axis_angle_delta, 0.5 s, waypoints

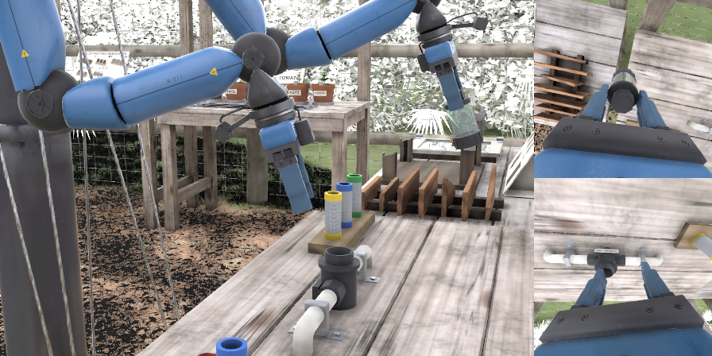R 491 -39 149, 29 11 -95, -36 93 0, 62. L 617 440 255, 31 13 -94, 14 -99 -9, 51. Base. Camera 912 -959 402, -45 87 -21, 89 46 -1

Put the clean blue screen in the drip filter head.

right position: -3.5 18.0 -0.4; rotation: 0.07 -0.06 1.00 20.2
left position: 0.0 0.0 0.0; gripper: 3.7
base: 0.0 0.0 0.0
